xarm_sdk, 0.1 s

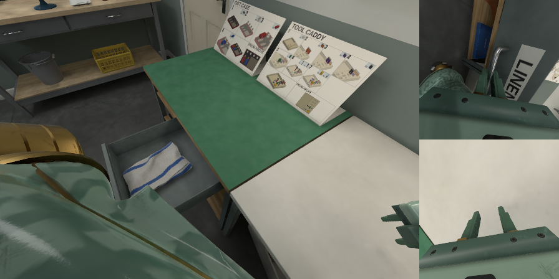R 485 -272 876, 28 -6 -96, -64 -75 -14, 40. L 80 502 680, 74 -27 -61, 58 -21 79, 10. Base. Head 38 52. Camera 132 45 1349, 48 38 -79, 62 -79 0
right.set_servo_cartesian([484.7, -272.3, 875.7, -171.5, -14.7, -42.5])
right.set_gripper_position(312)
left.set_servo_cartesian([80.1, 502.5, 680.2, 127.8, -0.1, 70.3])
left.set_gripper_position(76)
base.move(0.0, 0.0, 0.0)
head.move(38.1, 52.0)

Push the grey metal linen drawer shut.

right.set_servo_cartesian([485.0, -271.8, 875.8, -171.6, -14.7, -42.5])
left.set_servo_cartesian([84.3, 500.6, 679.0, 128.1, 0.4, 70.2])
left.set_gripper_position(0)
head.move(38.0, 52.0)
